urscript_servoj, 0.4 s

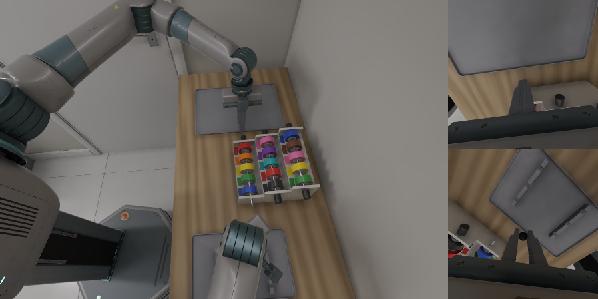R joints 85 10 -93 90 -94 75 -53, 593 93 879, 1 18 -98, -73 -67 -13, 21. L joints 93 71 -107 96 100 -69 123, 564 476 868, 4 -20 -98, 98 19 0, 0. Torso joints 690. Base. Camera 575 7 1556, -8 47 -88, 99 11 -3
servoj([1.4795, 0.1726, -1.6298, 1.5664, -1.6466, 1.3131, -0.9206]) # right
rq_move(214) # right
servoj([1.6271, 1.2409, -1.8658, 1.6801, 1.7376, -1.2052, 2.1423]) # left
rq_move(255) # left
set_torso([0.690])
set_base([0.000, 0.000, 0.0000])

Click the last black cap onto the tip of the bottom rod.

servoj([1.3653, 0.2560, -1.4845, 1.4817, -1.4885, 1.1850, -1.0087]) # right
rq_move(255) # right
